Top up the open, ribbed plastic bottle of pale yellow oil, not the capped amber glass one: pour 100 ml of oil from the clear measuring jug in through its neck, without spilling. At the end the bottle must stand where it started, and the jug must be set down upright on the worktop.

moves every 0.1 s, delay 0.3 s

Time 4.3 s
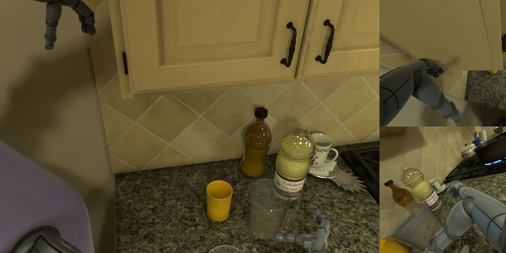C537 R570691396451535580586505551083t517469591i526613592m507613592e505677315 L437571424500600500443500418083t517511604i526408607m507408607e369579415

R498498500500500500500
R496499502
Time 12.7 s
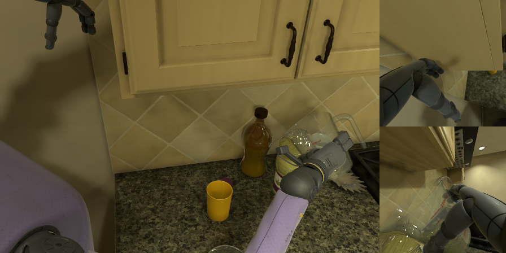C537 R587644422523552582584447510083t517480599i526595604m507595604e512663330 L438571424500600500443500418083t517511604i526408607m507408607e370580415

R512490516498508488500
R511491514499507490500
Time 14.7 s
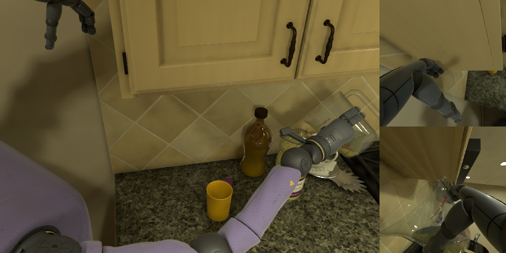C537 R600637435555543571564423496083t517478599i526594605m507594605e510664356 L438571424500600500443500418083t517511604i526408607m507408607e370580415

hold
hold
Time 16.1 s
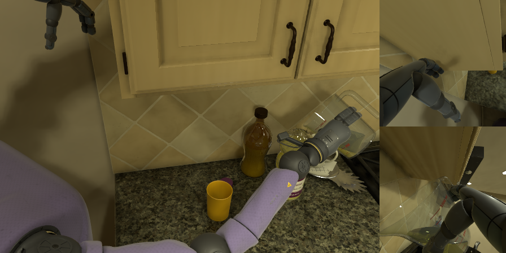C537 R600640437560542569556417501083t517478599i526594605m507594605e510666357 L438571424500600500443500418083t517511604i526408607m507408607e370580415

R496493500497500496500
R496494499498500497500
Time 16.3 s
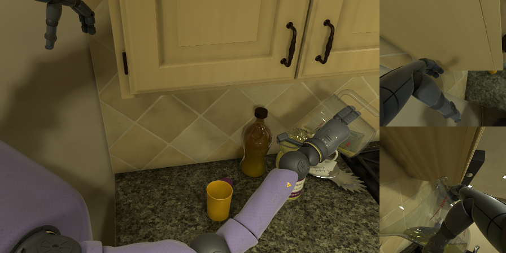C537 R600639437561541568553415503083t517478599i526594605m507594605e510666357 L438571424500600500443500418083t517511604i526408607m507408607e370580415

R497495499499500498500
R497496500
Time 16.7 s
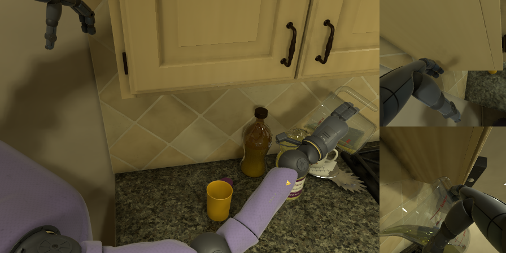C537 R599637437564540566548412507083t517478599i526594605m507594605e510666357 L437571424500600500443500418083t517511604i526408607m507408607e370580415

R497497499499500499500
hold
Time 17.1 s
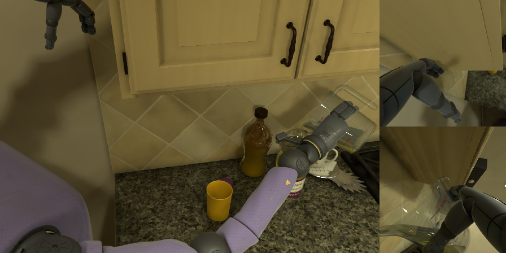C537 R599637437564539566547412507083t517478599i526594605m507594605e510665357 L438571424500600500443500418083t517511604i526408607m507408607e370580415

R497497499500500499500
R497497499
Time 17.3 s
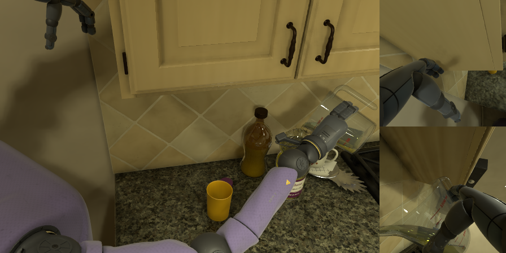C537 R599637437564540565546412508083t517478599i526594605m507594605e510665357 L438571424500600500443500418083t517511604i526408607m507408607e370580415

hold
R498497499500500499500
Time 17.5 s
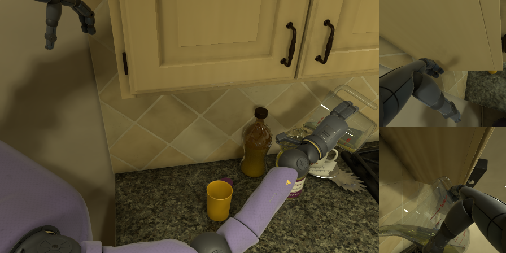C537 R599637437564539565546412508083t517478599i526594605m507594605e510665357 L438571424500600500443500418083t517511604i526408607m507408607e370580415

R497497500
R497496500499500499500
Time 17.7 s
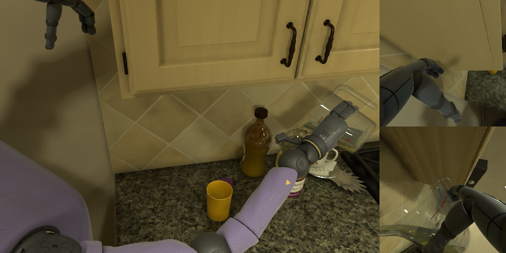C537 R599637437565539565546411508083t517478599i526594605m507594605e510665357 L438571424500600500443500418083t517511604i526408607m507408607e370580415

hold
hold
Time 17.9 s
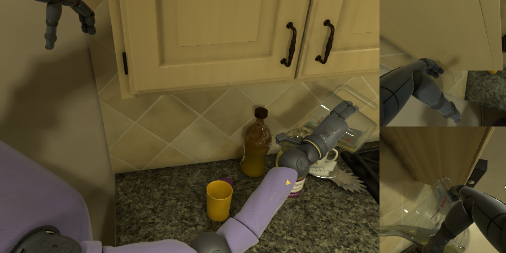C537 R599637437565539565545411508083t517478599i526594605m507594605e510665357 L438571424500600500443500418083t517511604i526408607m507408607e370580415

R498497499500500499500
hold
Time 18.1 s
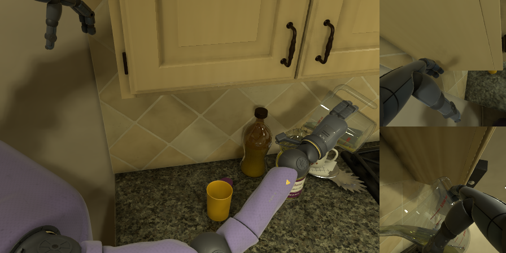C537 R599637438565539565545411509083t517478599i526594605m507594605e510665357 L438571424500600500443500418083t517511604i526408607m507408607e370580415

R497496499
R497496499500500499500
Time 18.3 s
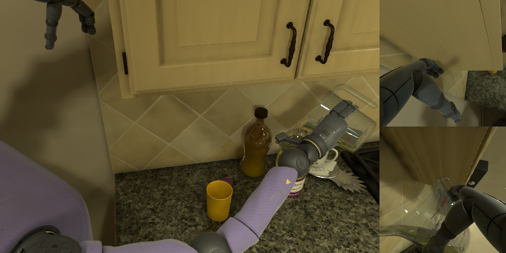C537 R599636438565539565545411509083t517478599i526594605m507594605e510665357 L437571424500600500443500418083t517511604i526408607m507408607e370580415

R497497499
hold
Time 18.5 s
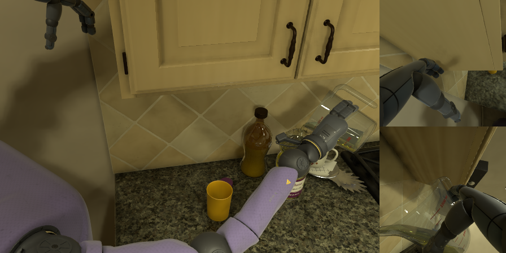C537 R599636438565539565544411509083t517478599i526594605m507594605e510665357 L438571424500600500443500418083t517511604i526408607m507408607e370580415

R497497500500500499500
hold
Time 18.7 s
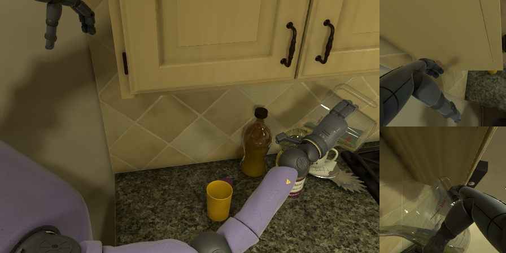C537 R599636437565539565544411509083t517478599i526594605m507594605e510665357 L437571424500600500443500418083t517511604i526408607m507408607e370580415

hold
R497497499499500499500
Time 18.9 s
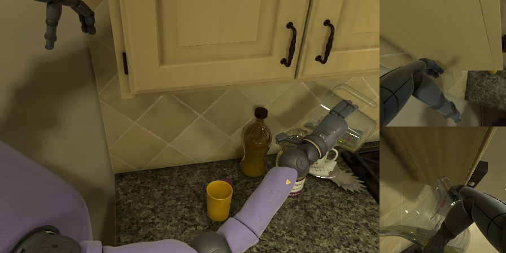C537 R599636437566539565544411509083t517478599i526594605m507594605e510665357 L437571424500600500443500418083t517511604i526408607m507408607e370580415

hold
R497496499
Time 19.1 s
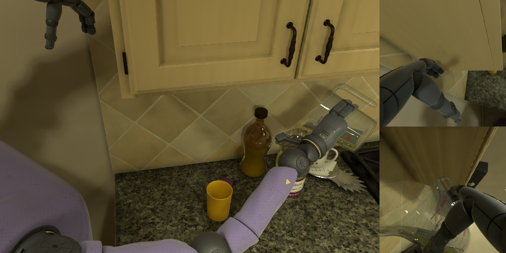C537 R599636438566538565543410509083t517478599i526594605m507594605e510665357 L438571424500600500443500418083t517511604i526408607m507408607e370580415

R497496500500500499500
hold
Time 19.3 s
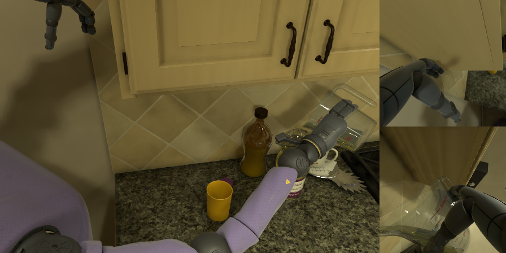C537 R599636438566539565543410510083t517478599i526594605m507594605e510665357 L437571424500600500443500418083t517511604i526408607m507408607e370580415

hold
R498497499500500499500
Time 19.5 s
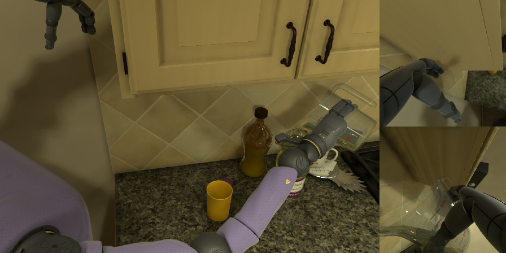C537 R599636438566539564543410510083t517478599i526594605m507594605e510665357 L438571424500600500443500418083t517511604i526408607m507408607e370580415

R497496499
hold
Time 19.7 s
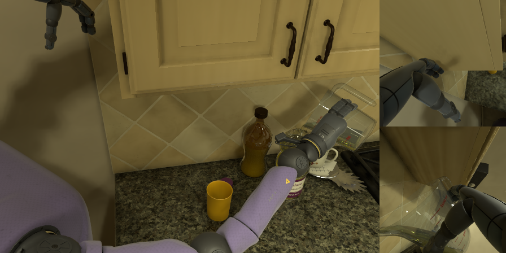C537 R599636438566538564542410510083t517478599i526594605m507594605e510665357 L437571424500600500443500418083t517511604i526408607m507408607e370580415

R497497499499500499500
hold
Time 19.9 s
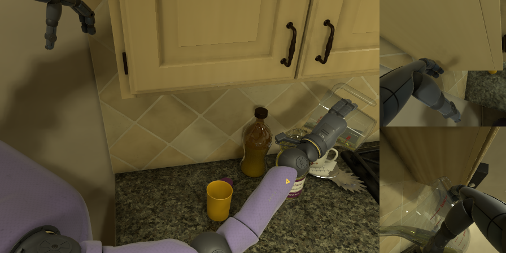C537 R599636438566538564542410510083t517478599i526594605m507594605e510665357 L437571424500600500443500418083t517511604i526408607m507408607e370580415

hold
hold
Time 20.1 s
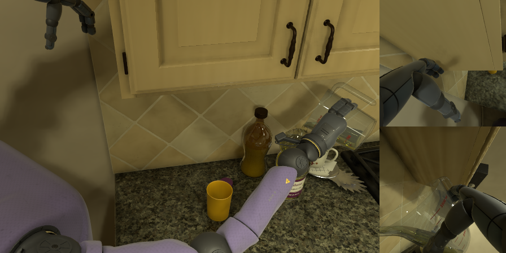C537 R598635438566538564542410510083t517478599i526594605m507594605e510665357 L437571424500600500443500418083t517511604i526408607m507408607e370580415

hold
hold
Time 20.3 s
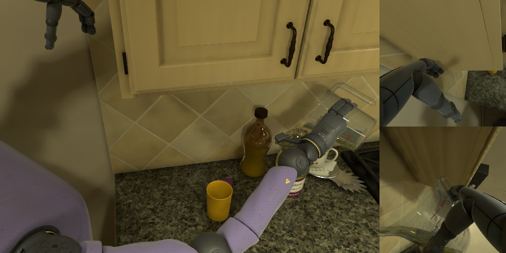C537 R598635438567538564541410511083t517478599i526594605m507594605e510665357 L437571424500600500443500418083t517511604i526408607m507408607e370580415

hold
hold
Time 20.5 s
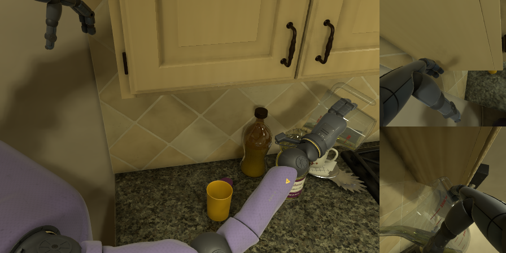C537 R598635438567538564541410511083t517478599i526594605m507594605e510665357 L438571424500600500443500418083t517511604i526408607m507408607e370580415

hold
hold
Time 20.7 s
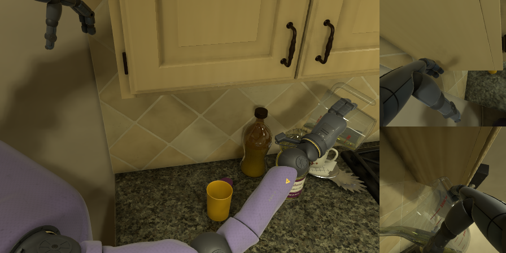C537 R598635438567538564541410511083t517478599i526594605m507594605e510665357 L437571424500600500443500418083t517511604i526408607m507408607e370580415

hold
hold
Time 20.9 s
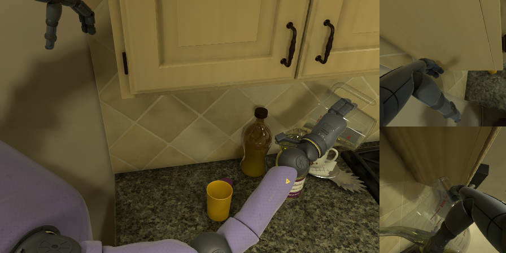C537 R598635438567538564541410511083t517478599i526594605m507594605e510665357 L437571424500600500443500418083t517511604i526408607m507408607e370580415

hold
R497496500500500499500
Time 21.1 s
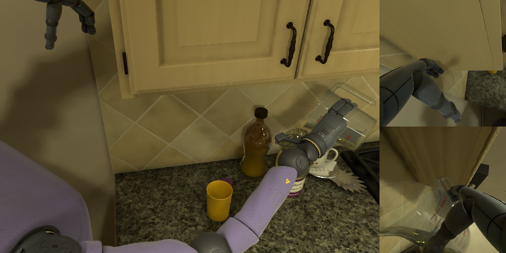C537 R598635438567538564541410511083t517478599i526594605m507594605e510665357 L437571424500600500443500418083t517511604i526408607m507408607e370580415

R497496500499500498500
R497496500499500498500
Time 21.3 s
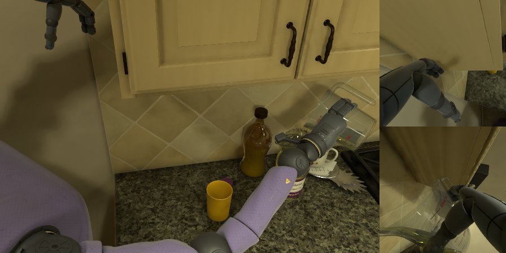C537 R598635438567538564541410511083t517478599i526594605m507594605e510665357 L437571424500600500443500418083t517511604i526408607m507408607e370580415

hold
R497497500500500499500
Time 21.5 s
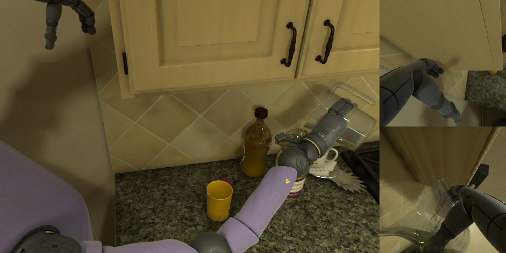C537 R598635438567538564541409511083t517478599i526594605m507594605e510665357 L438571424500600500443500418083t517511604i526408607m507408607e370580415

hold
hold
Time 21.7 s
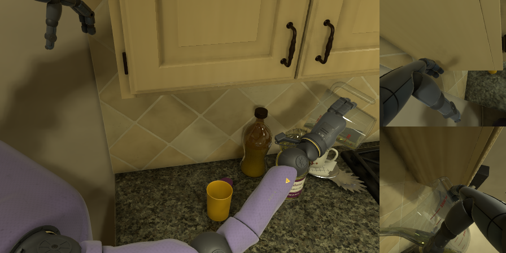C537 R598635438567538564540409512083t517478599i526594605m507594605e510665357 L437571424500600500443500418083t517511604i526408607m507408607e370580415

R498497499500500499500
hold
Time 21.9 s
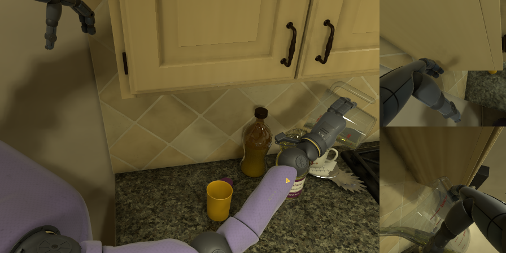C537 R598635438567538564539409512083t517478599i526594605m507594605e510665357 L437571424500600500443500418083t517511604i526408607m507408607e370580415

hold
hold
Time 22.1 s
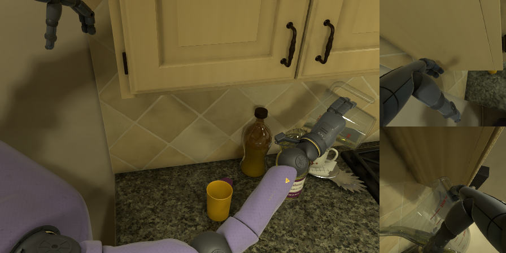C537 R598635438567537564539409512083t517478599i526594605m507594605e510665357 L437571424500600500443500418083t517511604i526408607m507408607e370580415

R497496500499500499500
hold
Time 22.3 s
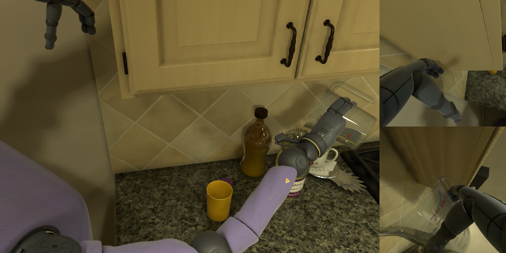C537 R598635438568537564539409512083t517478599i526594605m507594605e510665357 L437571424500600500443500418083t517511604i526408607m507408607e370580415

hold
hold
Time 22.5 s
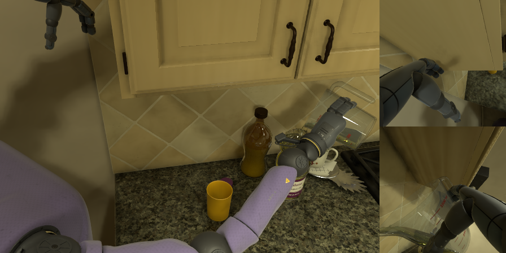C537 R598635438568537564539409512083t517478599i526594605m507594605e510665357 L437571424500600500443500418083t517511604i526408607m507408607e370580415

hold
hold
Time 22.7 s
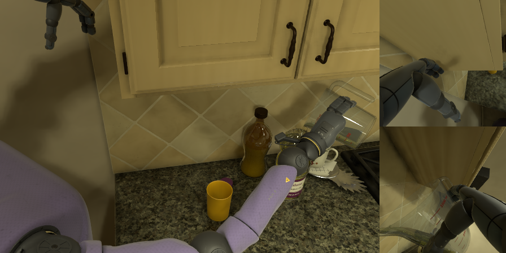C537 R598634438568537563538408513083t517478599i526594605m507594605e510664357 L437571424500600500443500418083t517511604i526408607m507408607e370580415

R498499498501500501500
R499501498503500503500
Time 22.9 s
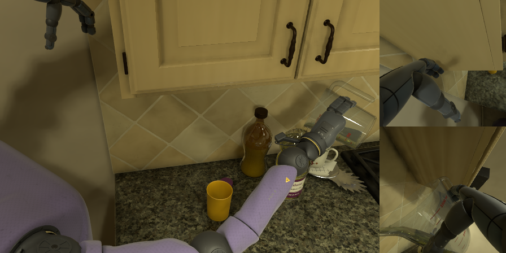C537 R598634438568537563538408513083t517478599i526594605m507594605e510664357 L437571424500600500443500418083t517511604i526408607m507408607e370580415

R500502498504500505500
R500503498504500506500
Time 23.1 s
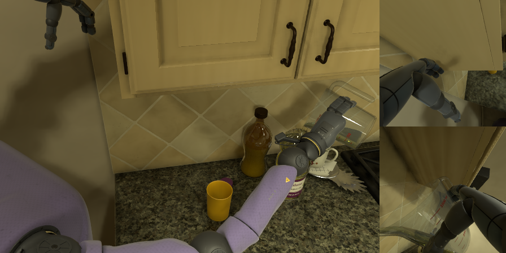C537 R598635438568537563538408513083t517478599i526594605m507594605e510664357 L437571424500600500443500418083t517511604i526408607m507408607e370580415

R500503497505500507500
R500504497505500508500i500475501m500486502
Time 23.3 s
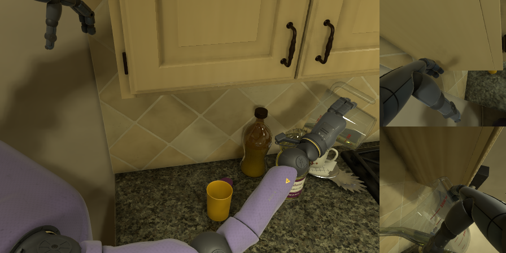C537 R598635438567538564540409511083t517478599i526594605m507594605e510665357 L437571424500600500443500418083t517511604i526408607m507408607e370580415

R500505498505500507500
R500505498505500507500
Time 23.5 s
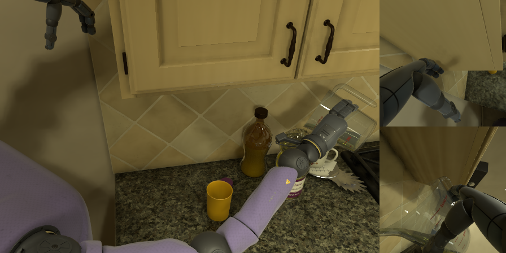C537 R599637438565539565544411509083t517478599i526594605m507594605e510665357 L437571424500600500443500418083t517511604i526408607m507408607e370580415

R500504498505500507500
R500501497503500504500
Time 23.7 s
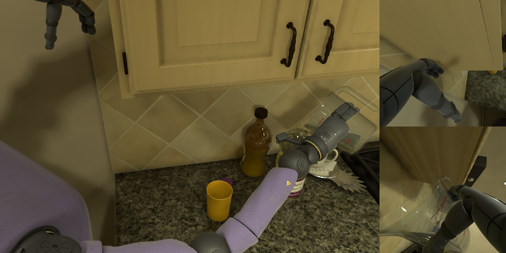C537 R599638437563540567550414505083t517478599i526594605m507594605e510666357 L437571424500600500443500418083t517511604i526408607m507408607e370580415

R499498498502500502500
R499496498502500502500
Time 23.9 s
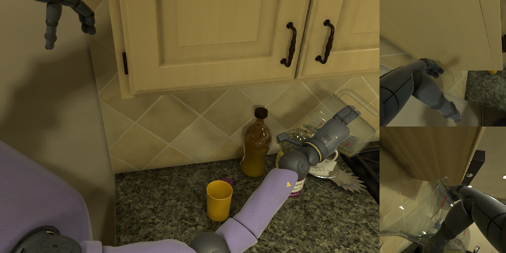C537 R600640437560541568555416502083t517478599i526594605m507594605e509666358 L437571424500600500443500418083t517511604i526408607m507408607e370580415

R498496499502500503500
R498496498502500503500
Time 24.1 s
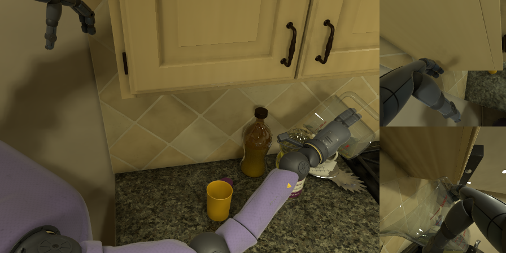C537 R600641437559542569558419500083t517478599i526594605m507594605e509667358 L438571424500600500443500418083t517511604i526408607m507408607e370580415

R499496498502500503500
R499497498502500502500
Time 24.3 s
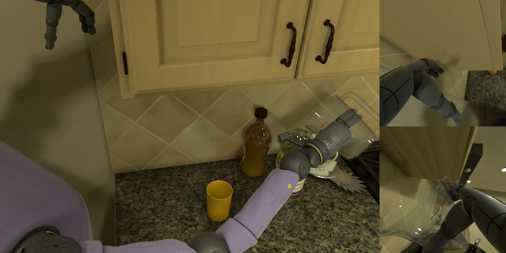C537 R601641437558542570559420499083t517478599i526594605m507594605e509666358 L438571424500600500443500418083t517511604i526408607m507408607e370580415

R498497499501500501500
hold
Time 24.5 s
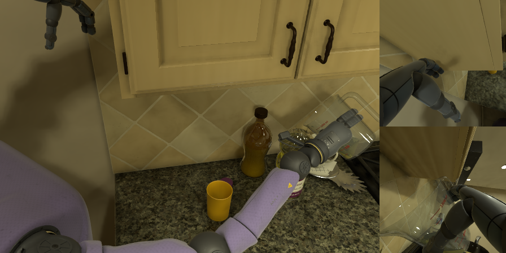C537 R601640436557542571562421497083t517478599i526594605m507594605e509666358 L437571424500600500443500418083t517511604i526408607m507408607e370580415

hold
hold
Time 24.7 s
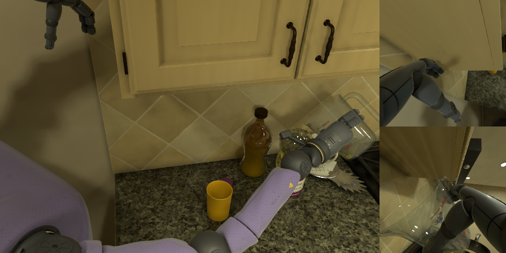C537 R601640436556542571563423496083t517478599i526594605m507594605e510665358 L437571424500600500443500418083t517511604i526408607m507408607e370580415

hold
hold
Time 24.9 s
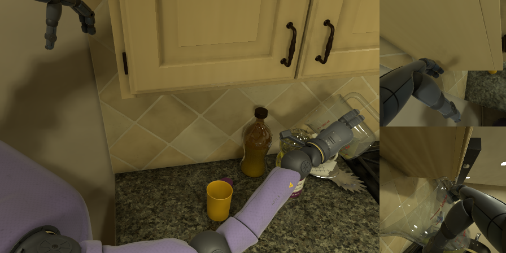C537 R601640436556542571564423496083t517478599i526594605m507594605e510665358 L438571424500600500443500418083t517511604i526408607m507408607e370580415

hold
hold
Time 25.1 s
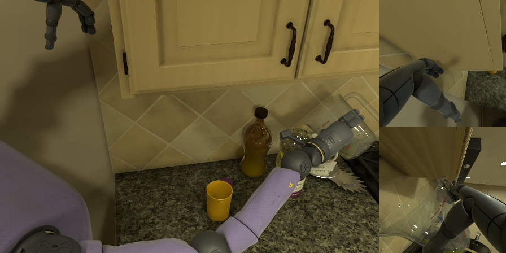C537 R601640436556542571564423496083t517478599i526594605m507594605e510665358 L437571424500600500443500418083t517511604i526408607m507408607e370580415

hold
hold
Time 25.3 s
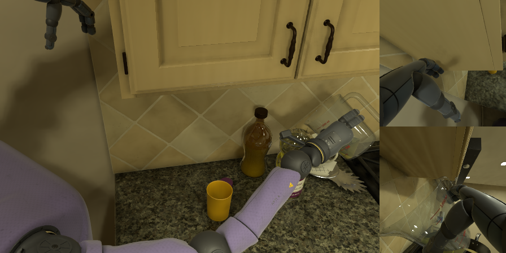C537 R601640436556542571564423496083t517478599i526594605m507594605e510665358 L437571424500600500443500418083t517511604i526408607m507408607e370580415

hold
hold
